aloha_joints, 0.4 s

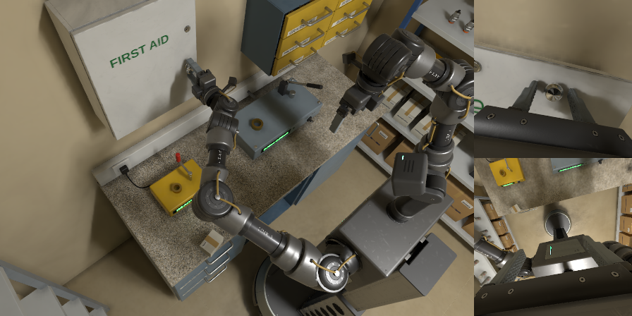R joints 164 -2 -121 62 35 111 -89, 316 21 767, 0 0 -100, 0 -100 0, 110. L joints 108 27 -96 80 -21 -44 -158, 824 166 605, 100 -9 0, 0 0 -100, 58. Torso joints 885. Camera 144 634 1445, 33 -38 -87, -65 -76 9
[1.886, 0.475, -1.669, 1.403, -0.370, -0.772, -2.763, 0.53, 2.869, -0.037, -2.117, 1.086, 0.614, 1.944, -1.550, 1.00, 0.885]

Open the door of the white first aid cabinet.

[1.886, 0.476, -1.668, 1.404, -0.371, -0.772, -2.763, 0.27, 2.869, -0.038, -2.117, 1.085, 0.613, 1.945, -1.550, 1.00, 0.885]
